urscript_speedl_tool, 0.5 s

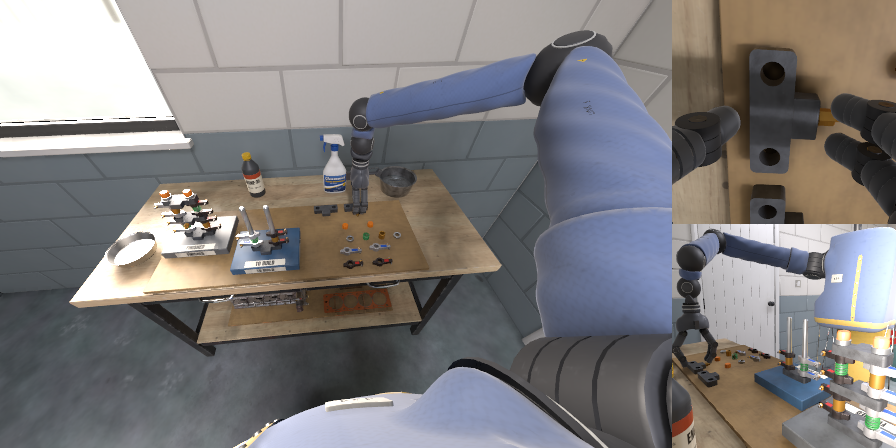R 84 605 710, -1 100 0, 9 0 -100, 62, tips 0 -42 177, 15 42 178, -15 41 178. Base. Head -15 45. Camera 655, 0 72 70, 100 0 0

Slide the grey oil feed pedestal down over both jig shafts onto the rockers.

speedl(in_tool([0.000, 0.000, 0.025, 0.00, 0.00, 0.00]), a=5)
rq_move(154)
set_thumb([0.000, 0.004, 0.000])
set_index([0.000, -0.005, 0.000])
set_middle([0.000, -0.004, 0.000])
set_base([0.000, 0.000, 0.000])
set_head([0.00, 0.00])
